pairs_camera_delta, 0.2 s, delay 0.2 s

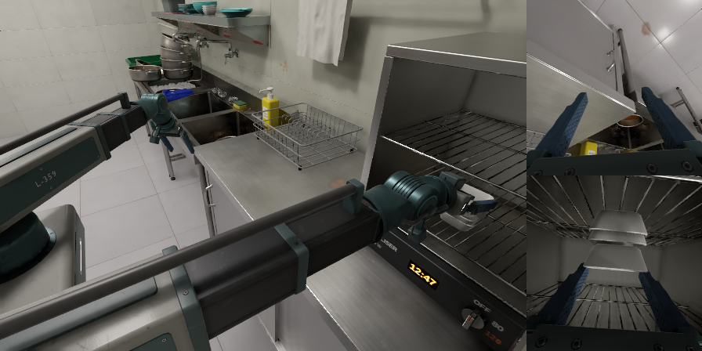R 430 38 582, 82 2 57, -50 -45 74, 74. L -323 -102 1093, 12 54 83, -97 -10 20, 80. Camera 1431, -3 -85 -53

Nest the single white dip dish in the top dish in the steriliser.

R: position x=+11 y=+6 z=+12 rotation rx=-1.5 ry=-1.5 rz=+2.4 grip=-14 | L: position x=+0 y=+0 z=+0
